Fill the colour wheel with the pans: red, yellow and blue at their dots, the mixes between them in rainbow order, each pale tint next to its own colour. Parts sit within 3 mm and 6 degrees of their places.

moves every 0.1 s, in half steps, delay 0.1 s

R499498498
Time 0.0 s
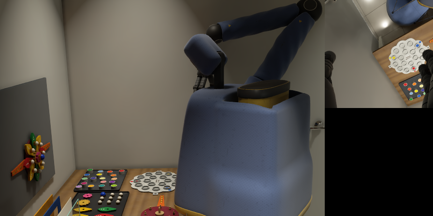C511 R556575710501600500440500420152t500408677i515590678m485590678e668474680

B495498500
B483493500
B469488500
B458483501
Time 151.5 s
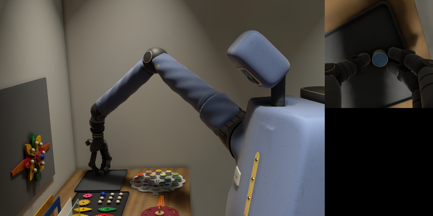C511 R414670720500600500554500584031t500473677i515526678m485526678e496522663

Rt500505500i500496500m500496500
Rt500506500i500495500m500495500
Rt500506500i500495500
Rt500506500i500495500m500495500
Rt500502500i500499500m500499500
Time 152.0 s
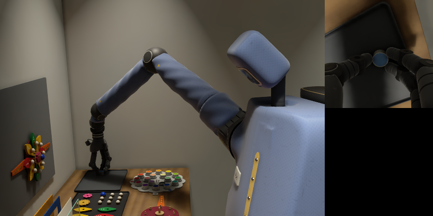C511 R414670720500600500554500584021t500478677i515522678m485522678e497522663

Rt500504498i500497499m500497499
Rt500507497i500495498m500495498
Rt500509497i500494498m500494498
R503494498t500508497i500494498
R503488498t500509497i500493498m500493498
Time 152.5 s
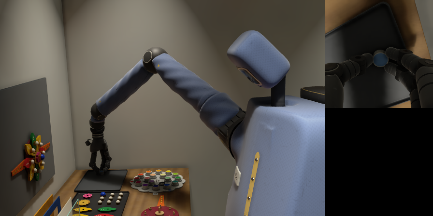C511 R414670720500600500554500584020t500479677i515521678m485522678e496522663

R502480496t500508497
R502468496
R507460496
R524458486
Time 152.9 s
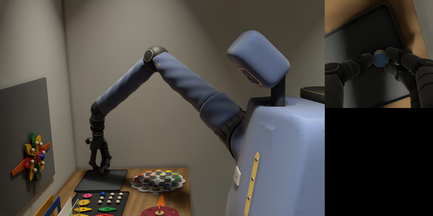C511 R414667720500600500554500584020t500479677i515521678m485521678e497519662

R546462475
R574472460e545454496
R598484450e557448498
R612492442
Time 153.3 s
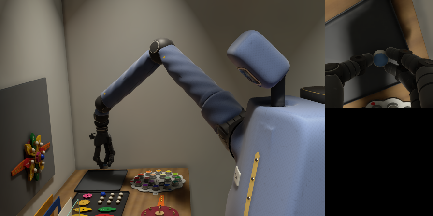C511 R425661714499600500554500584020t500479677i515521678m485521678e510506661

R615494440
R615498440
R614498438
R614498438
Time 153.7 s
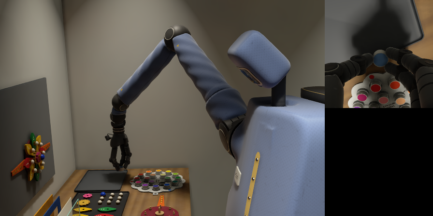C511 R446660703499600500554500584020t500479677i515521678m485521678e523497661

R617498439
R615498440
R614502441
R610506443e546476491
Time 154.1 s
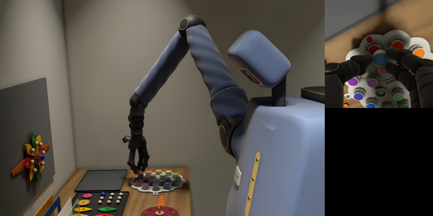C511 R470660690499600500554500584020t500479677i515521678m485521678e539488659

R605512446e544484495
R585512456e560506518
R565512465e573528540
R539510479e549528536
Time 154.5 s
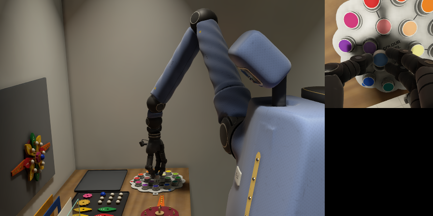C511 R491663679499600500554500584020t500479677i515521678m485521678e552484657

R519506489
R508500493
R502496496
R502496499499500498500
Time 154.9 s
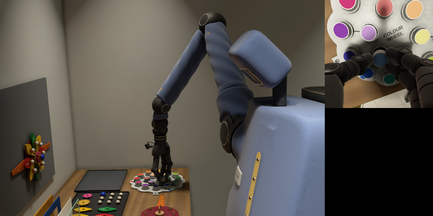C511 R496664676499600500553500585020t500479677i515521678m485521678e559486661

hold
hold
R502504499
R502510499
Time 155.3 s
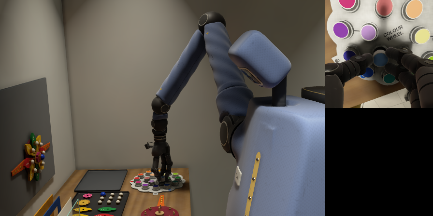C511 R496664676500600499553500585020t500479677i515521678m485521678e558486661

R502516499
R502518499
R502516499
R502510499501500502500
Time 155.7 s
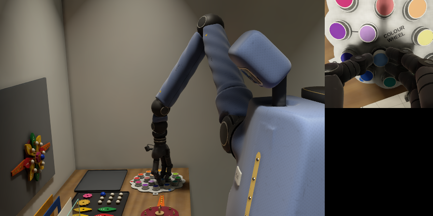C511 R496668677500600499553500585020t500479677i515521678m485521678e556489664

hold
hold
hold
Rt500506498i500495498m500495498
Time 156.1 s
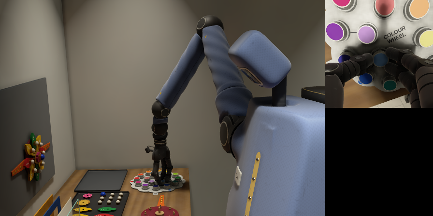C511 R496670677500600500553500585020t500479677i515521678m485521678e557490664

R501494497t500502499i500498499m500498499
R502488496t500499500i500501500m500501500
R503480498t500498500i500502500m500502500
R502466499t500497500i500503500m500503500
R502452499t500496500i500504500m500504500
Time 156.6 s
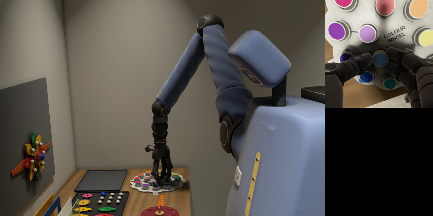C511 R496668676500600500553500585023t500477677i515522678m485523678e557489663

R502440499t500496500e547488493
R503432498m500501500e576506510
R503428498e590518518
R502426499e585524521
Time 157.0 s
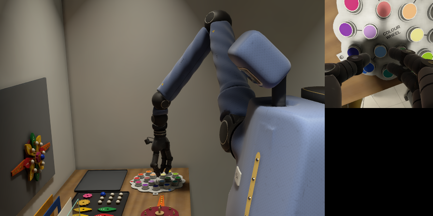C511 R496657676499600500553500585031t500473677i515526678m485526678e568485661

R499432498e577532523
R501438497e568538527
R501450497e550538526
R501460497e527520514
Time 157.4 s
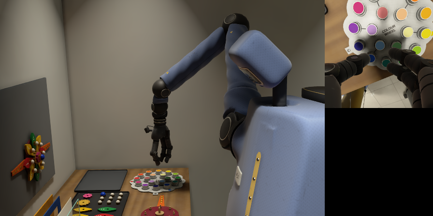C511 R496643676499600500553501585031t500473677i515526678m485526678e586490664

R501476497499500498500e511514510
R501488497e506518513
Re501518513
hold
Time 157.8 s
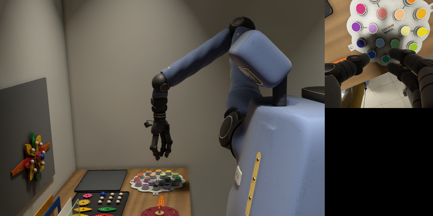C511 R496637676500600500553501585031t500473677i515526678m485526678e592494666

R502496499
hold
hold
hold
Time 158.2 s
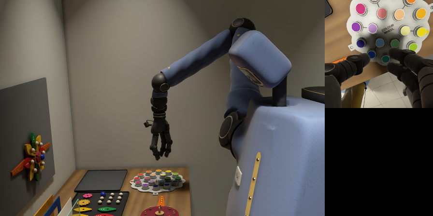C511 R496637677500600499553501585031t500473677i515526678m485526678e592494666

hold
hold
hold
hold
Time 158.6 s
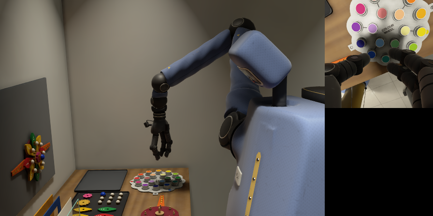C511 R496637677500600499553501585031t500473677i515526678m485526678e592494666

hold
hold
hold
hold
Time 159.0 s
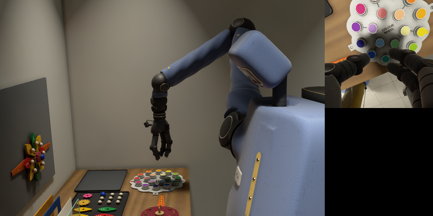C511 R496637677500600499553501585031t500473677i515526678m485526678e592494666

done
